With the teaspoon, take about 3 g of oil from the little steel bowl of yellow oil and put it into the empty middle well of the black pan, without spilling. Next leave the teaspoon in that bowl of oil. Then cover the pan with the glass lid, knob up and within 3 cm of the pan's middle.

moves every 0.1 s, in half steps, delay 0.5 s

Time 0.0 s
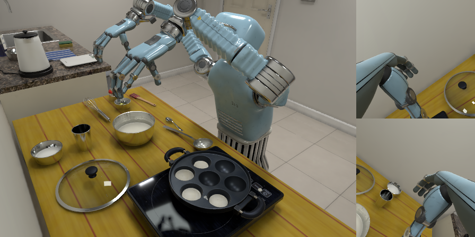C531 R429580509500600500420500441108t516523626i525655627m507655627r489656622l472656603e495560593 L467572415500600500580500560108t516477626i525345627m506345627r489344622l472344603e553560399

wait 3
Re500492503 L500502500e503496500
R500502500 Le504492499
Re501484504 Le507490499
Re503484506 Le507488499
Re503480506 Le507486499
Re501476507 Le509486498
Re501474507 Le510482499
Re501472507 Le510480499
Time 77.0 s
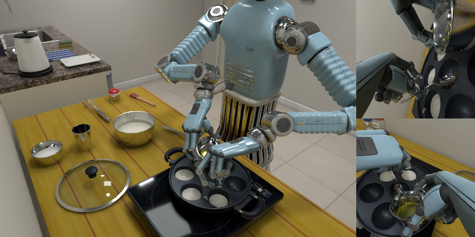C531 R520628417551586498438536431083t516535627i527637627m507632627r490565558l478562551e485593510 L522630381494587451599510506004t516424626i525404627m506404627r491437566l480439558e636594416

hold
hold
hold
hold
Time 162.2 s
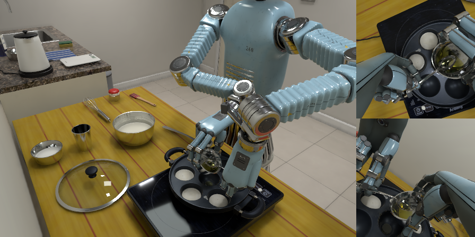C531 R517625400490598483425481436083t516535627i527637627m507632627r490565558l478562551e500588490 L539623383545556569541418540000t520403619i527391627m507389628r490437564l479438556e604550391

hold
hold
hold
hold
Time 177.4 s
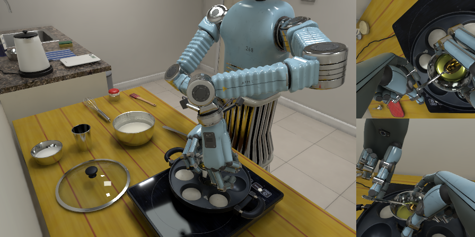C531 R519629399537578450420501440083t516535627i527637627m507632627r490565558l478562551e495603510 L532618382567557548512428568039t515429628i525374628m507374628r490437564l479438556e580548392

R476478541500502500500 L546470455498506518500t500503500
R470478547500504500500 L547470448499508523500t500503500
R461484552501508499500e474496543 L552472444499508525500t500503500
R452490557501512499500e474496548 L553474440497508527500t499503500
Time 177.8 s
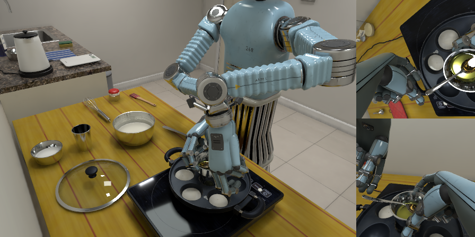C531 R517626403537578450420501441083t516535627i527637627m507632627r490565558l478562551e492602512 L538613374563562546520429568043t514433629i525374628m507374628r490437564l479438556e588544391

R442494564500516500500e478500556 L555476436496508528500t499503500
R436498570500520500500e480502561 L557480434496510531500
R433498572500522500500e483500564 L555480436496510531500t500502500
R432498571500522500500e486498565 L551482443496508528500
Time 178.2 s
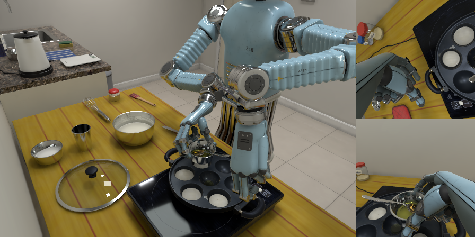C531 R509622414535578449417501444083t516535627i527637627m507632627r490565558l478562551e487602521 L548607362554573542537435567046t514437629i525374628m507374628r490437564l479438556e606539392

R430500572500522500500e486496565 L537486458496506520500
R430500572500522500500e489494565 L522492474498504513500t500501500
R430500572500522500500e492490565 L509496489
R432498571501522501500e493486563 L503498497
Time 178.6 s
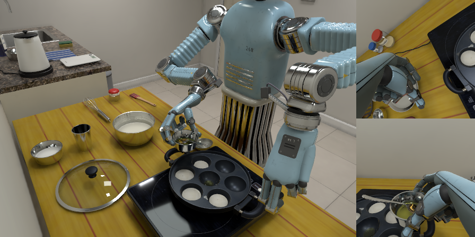C531 R497622427529578445411501455083t516535627i527637627m507632627r490565558l478562551e482602534 L558604349541584537553446565049t514439629i525374628m507374628r490437564l479438556e622534397

R435500571501522501500e496486561 Lt500501500
R436500572500522500500e498484559
R437500574500524500500e500486559
R440502577500526500500e505486555
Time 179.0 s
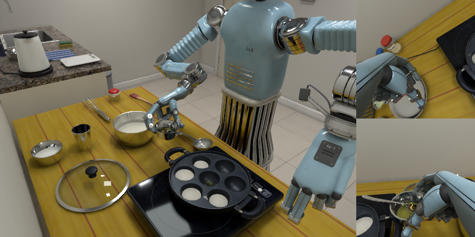C531 R479621444518578440404501473083t516535627i527637627m507632627r490565558l478562551e480600549 L563602342532588534561453564050t514440629i525374628m507374628r490437564l479438556e627532399

R446504580500530500500e508488550
R449504580500532500500e511490544
R453506582500532500500e511490542
R455508584501534501500
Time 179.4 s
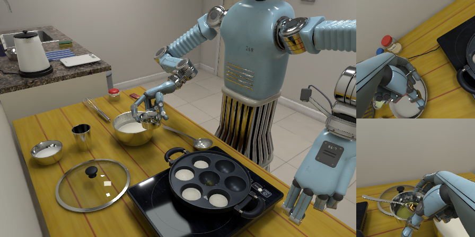C531 R465622460507578438401501490083t516535627i527637627m507632627r490565558l478562551e479597563 L563602342532588535561453564050t514441629i525374628m507374628r490437564l479438556e627532399

R457508586501536501500
R455508584500536500500e514494533
R457508583501536499500e511492530
R458510585501536499500e512492527
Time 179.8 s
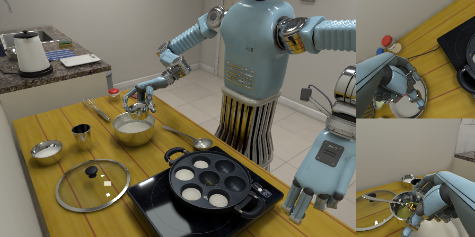C531 R453623478493578438401502514083t516535627i527637627m507632627r490565558l478562551e481594574 L563602342532588535561453564050t514441629i525374628m507374628r490437564l479438556e627532399

R461512582500534500500e512494525
R464514579501532501500e512496522
R469518575501532501500e513498518
R472522570501532501500e512502513
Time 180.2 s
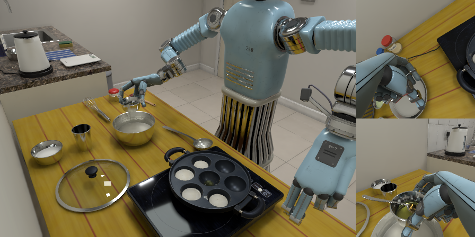C531 R442625497477578443408502540083t516535627i527637627m507632627r490565558l478562551e485593582 L563602342532588535561453564050t514441629i525374628m507374628r490437564l479438556e627532399

R476526566500530500500e512504510
R480530564500528500500
R483530562501526501500
R486532559501526499500
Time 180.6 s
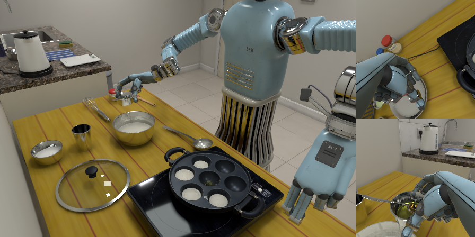C531 R434628515463578450421501561083t516535627i527637627m507632627r490565558l478562551e488591588 L563602342532588534561453564050t514441629i525374628m507374628r490437564l479438556e627532399

R488534558500526500500
R488534558500526500500e525526501
R485534557500524500500e531534498
R485534557501524501500e533536494
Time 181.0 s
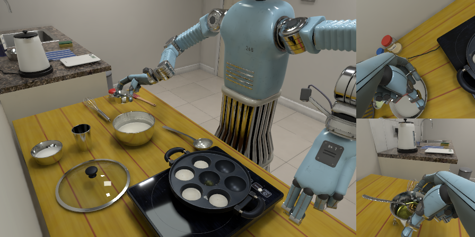C531 R429635529453578459435501576083t516535627i527637627m507632627r490565558l478562551e491593590 L563602342532588534561453564050t514441629i525374628m507374628r490437564l479438556e627532399

R486534556501524501500e530534491
R488532552500524500500e529534487
R490530545500520500500e520526487
R493530537500516500500
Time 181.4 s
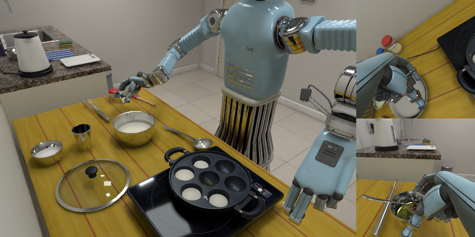C531 R426643542447578468451502587083t516535627i527637627m507632627r490565558l478562551e496598591 L563602342532588535561453564050t514441629i525374628m507374628r490437564l479438556e627532399

R495526524500512500500
R495524515
R497522508501504501500
R501522504
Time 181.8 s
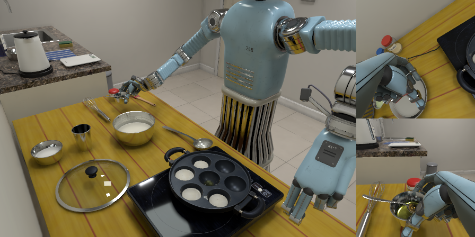C531 R423649553443579477465502594083t516535627i527637627m507632627r490565558l478562551e502605589 L563602342532588534561453564050t514441629i525374628m507374628r490437564l479438556e627532399

R501520499500500500500
R500518500
R500514500
R503508500
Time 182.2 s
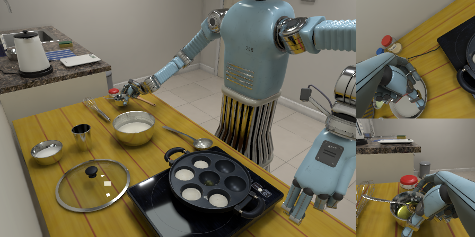C531 R422655557441578481471501596083t516535627i527637627m507632627r490565558l478562551e503607587 L563602342532588534561453564050t514441629i525374628m507374628r490437564l479438556e627532399

R503502500
hold
R500500500
hold
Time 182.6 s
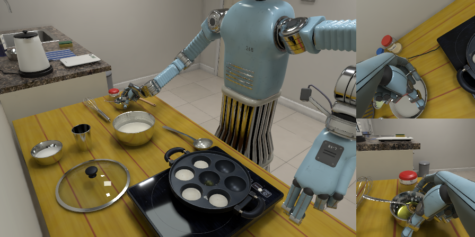C531 R422660557441578481471501596083t516535627i527637627m507632627r490565558l478562551e504608586 L563602342532588534561453564050t514441629i525374628m507374628r490437564l479438556e627532399

Rt500507501i499492501m500494500
Rt500502500i500497500m500498500
R500502500t500499502i500501500m500501500
Rt500498502i500503500m500503500
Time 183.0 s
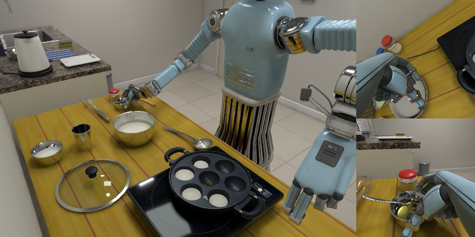C531 R422660557441578481471501596083t516535627i527637627m507632627r490565558l478562551e504608586 L563602342532588534561453564050t514441629i525374628m507374628r490437564l479438556e627532399

Rt500497500i500505500m500505500
Rt500488497i499512500m500516500r500499506l501499505
Rt500494498i499509500m500514500r500499505l501499504
Rt500499499m500509500r500499509l501499508
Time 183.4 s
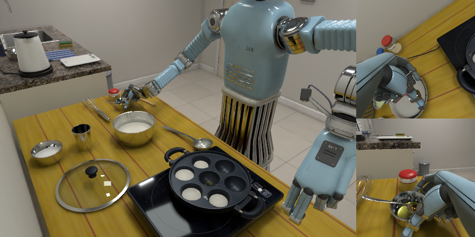C531 R422660557441578481471501596085t516533627i527638626m507633627r490565558l478562551e504608586 L563602342532588534561453564050t514441629i525374628m507374628r490437564l479438556e627532399

Rr500500505l501500504
Rr500501505l500501504
Ri500500501r500500503l501500502
Rr500500503l501500502
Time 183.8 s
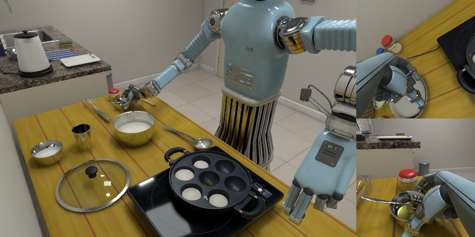C531 R422660557441578481471501596106t516525626i526648627m507647627r491564562l479561555e504608586 L563602342533588534561453564050t514441629i525374628m507374628r490437564l479438556e627532399

Rt500500499
Rt500501500r500500502l501500502
hold
hold
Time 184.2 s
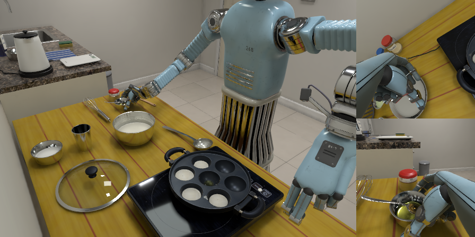C531 R422660557441578481471501596104t516529627i526649627m507649627r491564568l479561560e504608586 L563602342533588534561453564050t514441629i525374628m507374628r490437564l479438556e627532399

hold
R501498501
R501490501e507504502
R504474502e513506505
